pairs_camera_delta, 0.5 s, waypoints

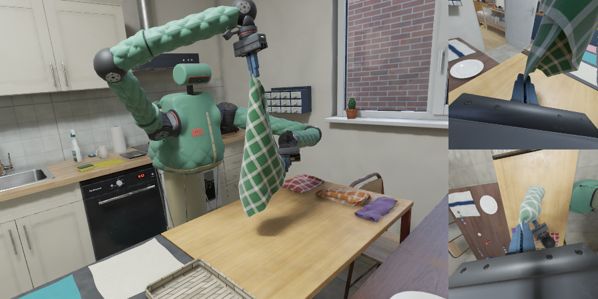R 105 -260 976, 19 98 10, -70 7 71, 2. L 242 76 1128, -24 55 -80, -94 10 34, 2. Base. Camera 707, -8 -97 -23

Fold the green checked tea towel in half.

R: position x=-45 y=+15 z=+18 rotation rx=-0.6 ry=-21.2 rz=-0.3 grip=-2 | L: position x=+6 y=-29 z=+55 rotation rx=+11.0 ry=+5.3 rz=-5.5 grip=-1 | base forward=+0 left=+0 turn_left=+0.0
